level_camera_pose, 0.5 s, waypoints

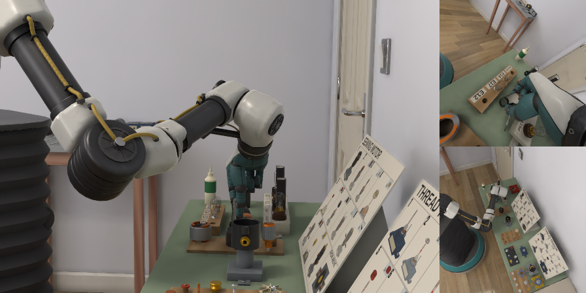R 38 314 1245, -1 100 0, -18 0 98, 11, tips 15 29 124, 15 67 125, 6 43 72, -10 40 64, -22 39 58. Base. Camera 357, 0 15 99, 100 -1 0
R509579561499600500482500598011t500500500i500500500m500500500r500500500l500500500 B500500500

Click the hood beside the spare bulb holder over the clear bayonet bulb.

R509566561499600500482500598000t500511497i501490498m500500494r500500494l501501496
